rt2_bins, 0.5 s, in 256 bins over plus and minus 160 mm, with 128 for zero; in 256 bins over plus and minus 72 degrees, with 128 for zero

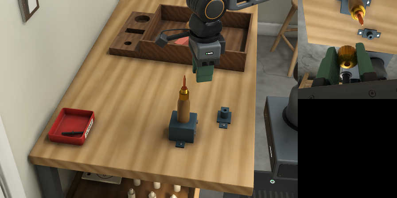R 404 197 227, -1 -1 -100, 27 -96 1, 29. Base. Camera 418 1068 835, 11 -77 -62, -99 -12 -2

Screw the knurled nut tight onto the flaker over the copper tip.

0 160 116 127 128 127 120 254 128 128 128
